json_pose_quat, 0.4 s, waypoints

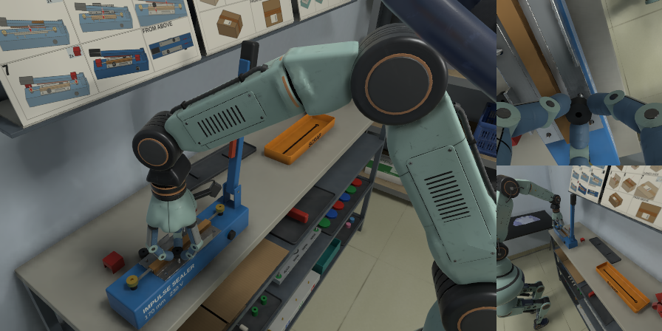R 450 162 938, 1 0 -100, -64 77 0, 17, tips 0 -17 146, 14 8 146, -14 8 146. Base. Camera 50 498 1489, 47 -68 -57, -82 -58 1
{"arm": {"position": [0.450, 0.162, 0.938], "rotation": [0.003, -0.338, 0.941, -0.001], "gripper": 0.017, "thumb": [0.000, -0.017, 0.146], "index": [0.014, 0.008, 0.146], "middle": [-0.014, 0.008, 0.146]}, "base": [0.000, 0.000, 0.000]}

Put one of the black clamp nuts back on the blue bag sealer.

{"arm": {"position": [0.448, 0.163, 0.935], "rotation": [-0.001, -0.336, 0.942, -0.001], "gripper": 0.002, "thumb": [0.000, -0.009, 0.142], "index": [0.006, 0.002, 0.141], "middle": [-0.006, 0.002, 0.141]}}
